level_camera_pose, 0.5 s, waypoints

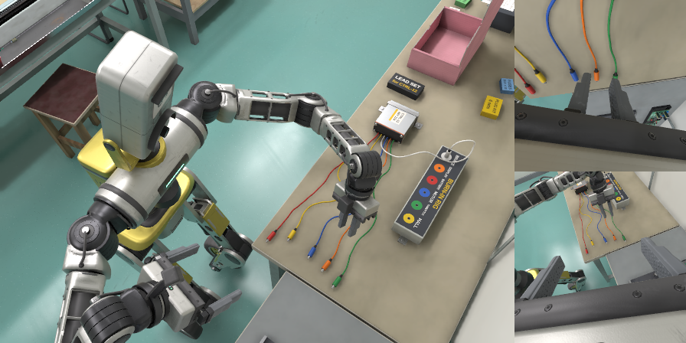R -133 750 267, 61 57 55, 68 -1 -74, 110. L 163 1054 488, -14 94 -32, 58 -19 -80, 27. Base. Camera 1163, -6 84 54, 100 7 0
R467688317561557555568499426110 L541763372486594468558481420027 B500500500

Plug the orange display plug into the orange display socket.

L531775361463582456576500436027
